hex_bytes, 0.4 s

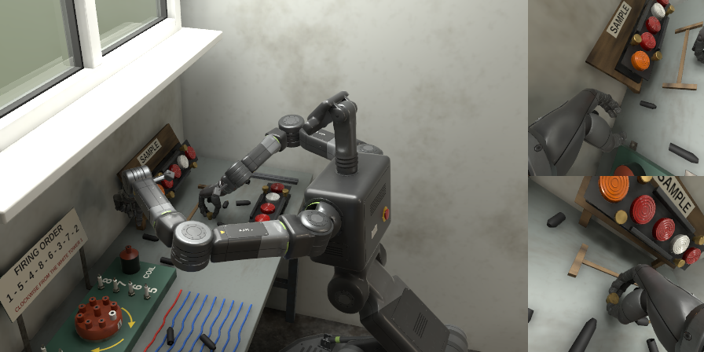R -168 1108 1612, -4 100 2, -86 -4 50, 16, tips 15 30 124, 24 61 125, 6 61 125, -10 40 62, -21 39 56. L -374 980 1397, 0 100 0, 53 0 -85, 35, tips 14 -22 124, 24 -72 126, 6 -72 125, -10 -40 66, -22 -39 59. Base. Camera 1132, 1 51 86, 100 -2 0

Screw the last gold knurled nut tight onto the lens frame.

800800800800800800FD38008008007F780680D80480E80A80280A7D47F380E7DB800800800800800800A19800800800800800800800800800800800800800800800800800800
